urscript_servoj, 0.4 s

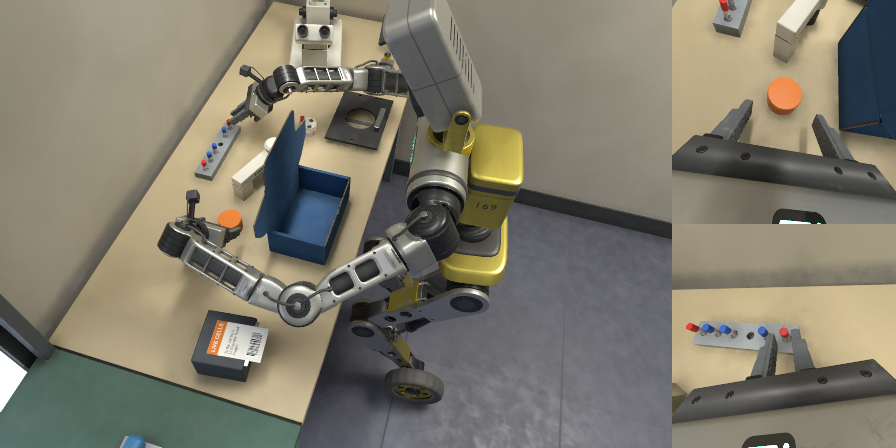R joints 50 39 -43 94 -142 65 28, 625 -217 66, 73 14 -67, 19 -98 0, 21. L joints 63 35 -47 63 -78 92 -75, 542 169 70, -9 -70 -71, -99 12 0, 84. Torso joints 318. Base. Camera 145 850 1112, 9 -58 -81, -98 -19 3
servoj([0.8653, 0.6861, -0.7573, 1.6418, -2.4734, 1.1265, 0.4859]) # right
rq_move(206) # right
servoj([1.1046, 0.6052, -0.8284, 1.0961, -1.3560, 1.5972, -1.3078]) # left
rq_move(60) # left
set_torso([0.318])
set_base([0.000, 0.000, 0.0000])

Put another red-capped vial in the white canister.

servoj([0.8747, 0.6361, -0.7765, 1.5379, -2.4913, 1.0671, 0.4537]) # right
servoj([1.1047, 0.6050, -0.8285, 1.0951, -1.3557, 1.5975, -1.3083]) # left
